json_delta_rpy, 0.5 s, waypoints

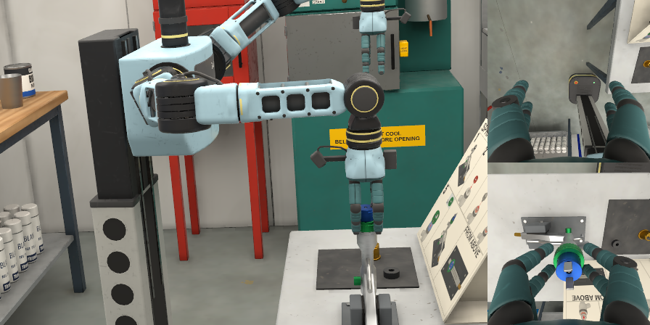R 494 -471 194, 0 1 -100, -6 100 1, 42, tips 19 -29 131, 19 29 131, -19 29 131, -19 -30 132. L 496 223 344, 0 0 -100, 0 -100 0, 112, tips 19 66 131, 19 -66 131, -19 -66 131, -19 66 131. Base. Camera 552 -1808 693, -19 94 -28, 98 17 -7

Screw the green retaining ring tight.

{"right": {"position": {"x": -0.3, "y": 0.1, "z": -0.8}, "rotation": {"roll": -0.2, "pitch": -0.4, "yaw": 78.5}, "grip": 0.38, "thumb": {"thumb_x": -0.5, "thumb_y": -0.5, "thumb_z": 0.0}, "index": {"index_x": 0.0, "index_y": -0.3, "index_z": -0.7}, "middle": {"middle_x": 0.0, "middle_y": -0.1, "middle_z": 0.1}, "ring": {"ring_x": 0.0, "ring_y": 0.1, "ring_z": 0.1}}, "left": {"position": {"x": -0.3, "y": 0.6, "z": 0.0}, "rotation": {"roll": -0.1, "pitch": -0.1, "yaw": 0.0}}, "base": {"forward": 0.1, "left": -0.2, "turn_left": 0.0}}
